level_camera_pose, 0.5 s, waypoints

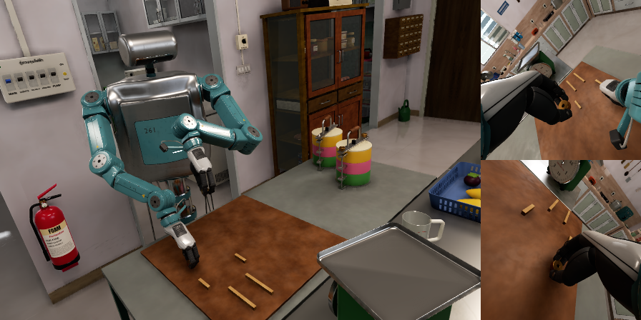R -244 682 823, 0 100 0, 58 0 -82, 19, tips 15 28 124, 24 62 125, 6 63 125. L -171 468 907, 0 100 -1, -58 1 81, 18, tips 15 -30 124, 24 -62 125, 6 -63 125. Base. Camera 714, -4 38 92, 99 11 0
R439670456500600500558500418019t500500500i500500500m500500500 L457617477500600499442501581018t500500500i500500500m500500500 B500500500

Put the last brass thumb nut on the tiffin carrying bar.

R439641456500600500569500428003t501510498i499495499m500495498 L463606471500600501425500566003t500490498i499505498m500505498
